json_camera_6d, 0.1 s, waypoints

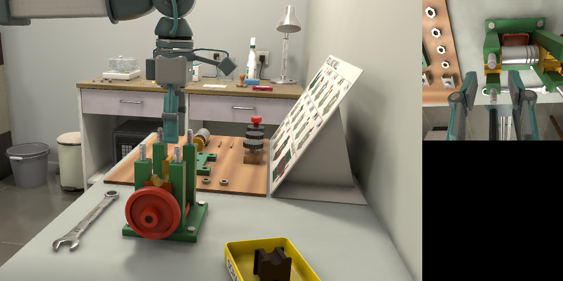R -65 -16 705, -3 96 28, -14 27 -95, 41. Base. Camera 336, 3 -96 -28
{"arm": {"position": [-0.065, -0.016, 0.705], "rotation": [0.990, 0.067, -0.128, -0.141, 0.269, -0.953], "gripper": 0.041}, "base": [0.000, 0.000, 0.000]}

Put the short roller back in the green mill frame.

{"arm": {"position": [-0.060, -0.065, 0.735], "rotation": [0.950, 0.112, -0.290, -0.309, 0.254, -0.916], "gripper": 0.041}, "base": [0.000, 0.000, 0.000]}
